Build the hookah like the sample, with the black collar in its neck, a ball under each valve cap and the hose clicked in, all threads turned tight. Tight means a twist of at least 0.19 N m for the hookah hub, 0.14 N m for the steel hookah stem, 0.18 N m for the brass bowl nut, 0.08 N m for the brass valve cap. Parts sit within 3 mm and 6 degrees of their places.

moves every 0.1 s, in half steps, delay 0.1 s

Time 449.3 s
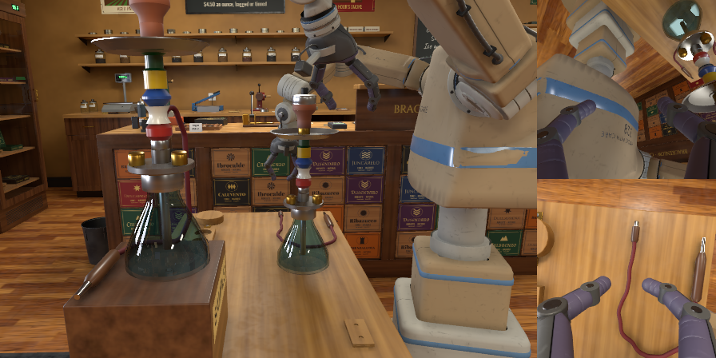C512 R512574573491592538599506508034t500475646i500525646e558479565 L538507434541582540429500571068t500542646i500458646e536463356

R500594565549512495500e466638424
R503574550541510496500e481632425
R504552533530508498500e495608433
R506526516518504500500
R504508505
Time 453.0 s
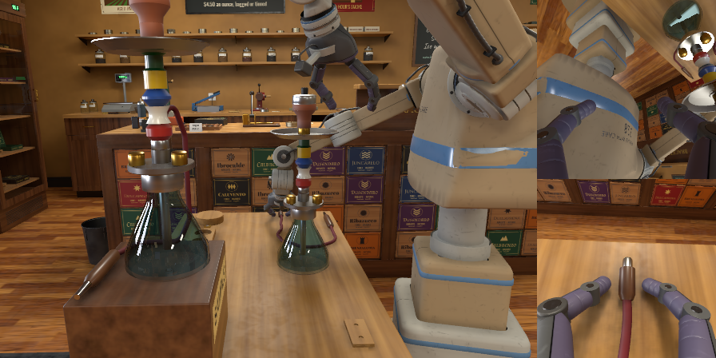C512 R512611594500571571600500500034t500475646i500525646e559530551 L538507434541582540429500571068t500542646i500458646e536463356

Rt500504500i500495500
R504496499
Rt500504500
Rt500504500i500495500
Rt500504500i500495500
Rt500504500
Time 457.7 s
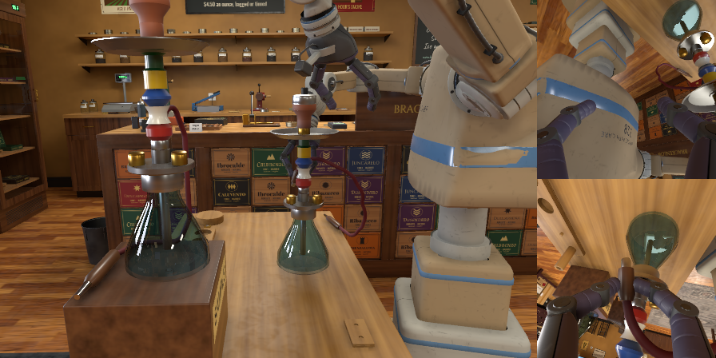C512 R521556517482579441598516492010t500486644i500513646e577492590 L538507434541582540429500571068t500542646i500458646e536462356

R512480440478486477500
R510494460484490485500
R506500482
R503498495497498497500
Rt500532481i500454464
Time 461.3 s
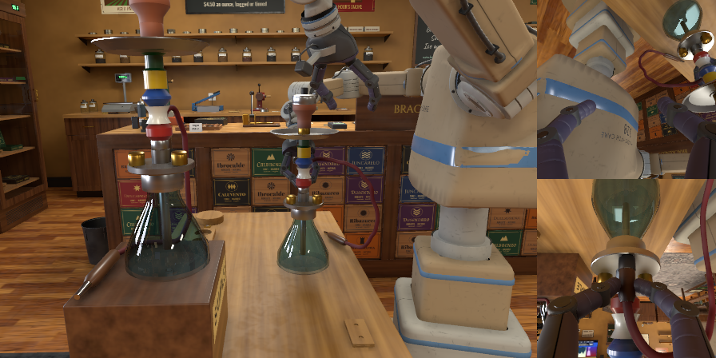C512 R523561506503572431600497501010t500487644i500514645e568497583 L539507434541582540429500571068t500542646i500458646e536462356

R505506503t500509496i500485494
Rt500499500i500501500
R504506502t500497500i500503500
Rt500495500i500504500
Rt500492501i500508500
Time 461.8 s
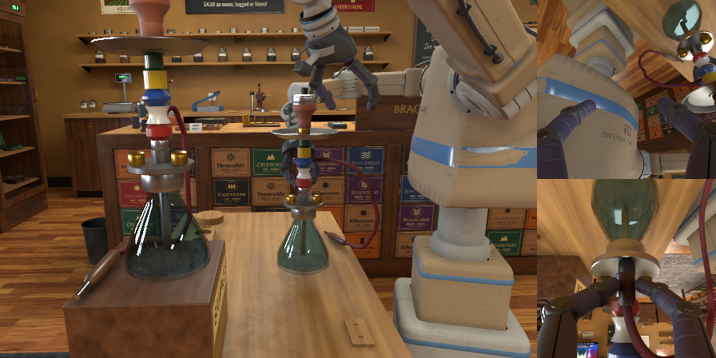C512 R523562506503573432600496500017t500483644i500517646e569497583 L538507434541582540429500571068t500542646i500458646e536462356

Rt500492502
Rt500495502i500505501
R502496506t500493501i500507501
R503498521t500487500i500513500
R502498540
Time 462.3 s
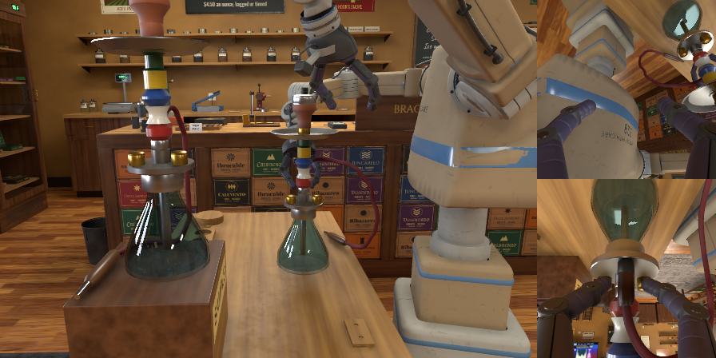C512 R523562507503573432600497500035t500474646i500526647e569497583 L538506434541582540429500571068t500542646i500458646e536462356

R503498550i500508500e513486515
R503498553
R503498553
R501496554
R503494566
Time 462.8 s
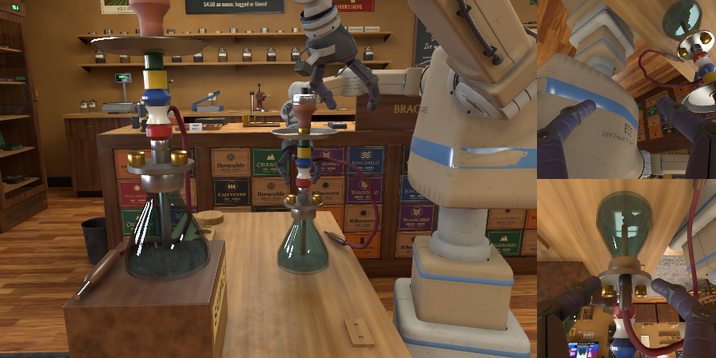C512 R523562521503573432600497500055t500463646i500536647e574494588 L538506434541582540429500571068t500542646i500458646e536463356

R504490578
R506488571
R504488557
R502494530
hold
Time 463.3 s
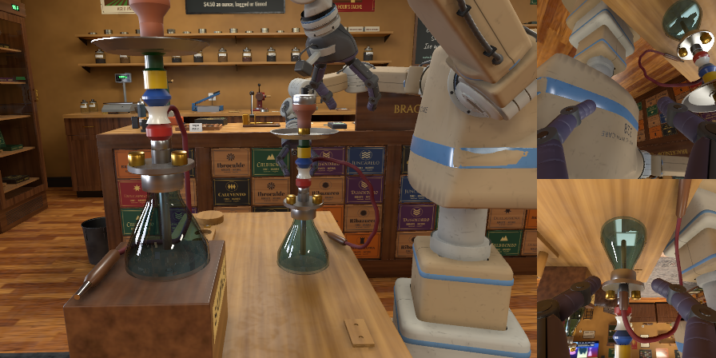C512 R523560537502573431600497500055t500463646i500536647e578491590 L538506434541582540429500571068t500542646i500458646e536463356

hold
hold
hold
hold
R503496497
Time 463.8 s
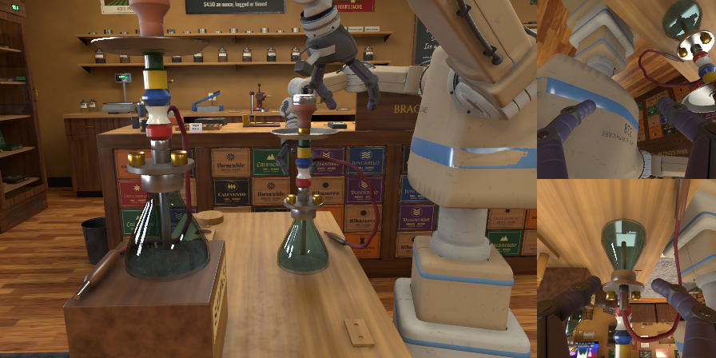C512 R523560537503573432600497500055t500463646i500536647e577491590 L538506434541582540429500571068t500542646i500458646e536463356

hold
hold
hold
hold
hold
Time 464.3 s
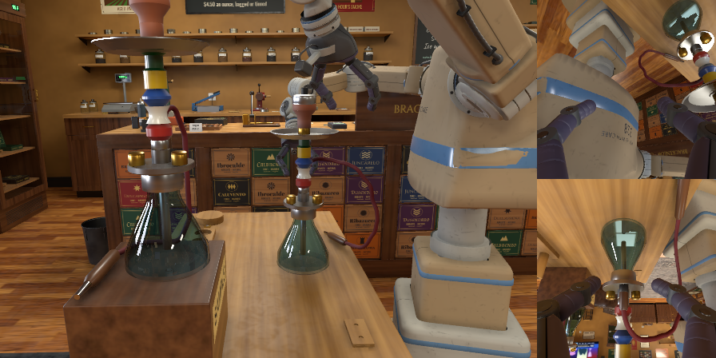C512 R523560537503573432600497500055t500463646i500536647e577491590 L538506434541582540429500571068t500542646i500458646e536463356

done
